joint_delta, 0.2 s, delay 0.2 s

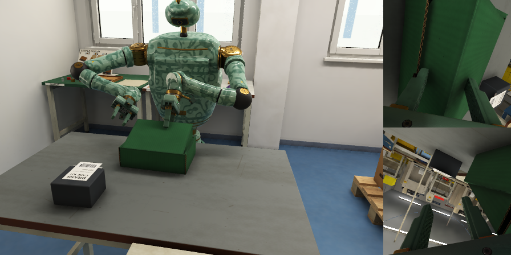R joints 83 55 -113 136 5 -95 95, 502 -188 916, 96 11 -26, -25 76 -60, 42. L joints 72 18 -75 116 75 -128 36, 502 23 902, 59 -2 -81, 81 -2 59, 53. Torso joints 265. Base. Camera 1554 305 1296, -93 -16 -34, -18 98 2

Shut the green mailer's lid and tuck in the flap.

R598529452499567585303500 L517495521463626492491517 B500500500
